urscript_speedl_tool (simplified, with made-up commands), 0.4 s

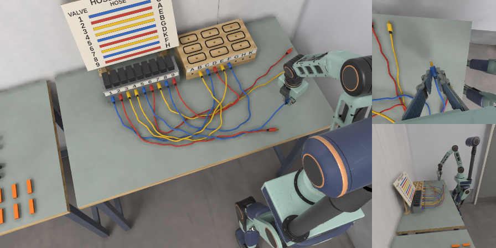R 392 1199 718, 16 98 12, 63 -1 -78, 14. Base. Camera 1295, -3 89 45, 100 3 0

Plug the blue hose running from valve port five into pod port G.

speedl(in_tool([-0.024, -0.220, -0.071, 0.21, -0.01, -1.03]), a=5)
rq_move(254)
set_base([0.000, 0.000, 0.000])
